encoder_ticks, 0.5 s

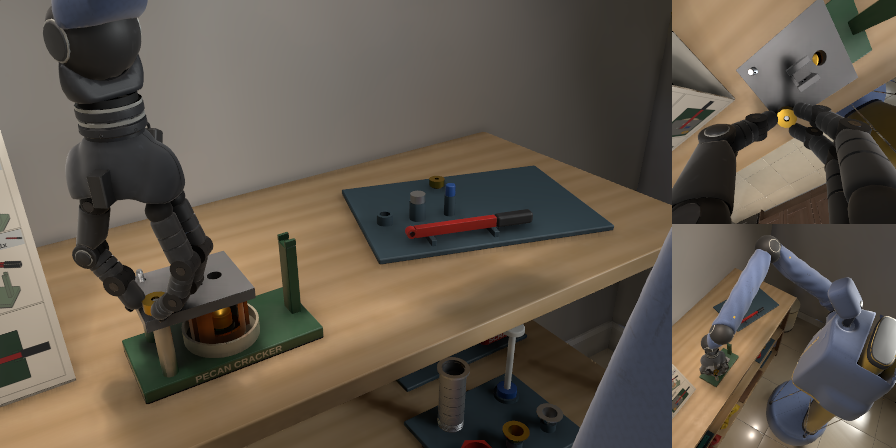R joints 125 -18 -102 94 -64 31 -27, 509 393 123, -1 0 -100, -61 -79 0, 17, tips 0 -20 177, 15 21 178, -15 18 177. Torso joints 570. Camera -75 464 481, 79 -40 -46, -47 -88 -4
3466,1849,889,3113,1318,2405,1739,17,0,-20,177,15,21,178,-15,18,177,570

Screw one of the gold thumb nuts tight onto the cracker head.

3416,1854,936,3103,1235,2365,2180,0,0,3,165,15,0,170,-15,0,171,570
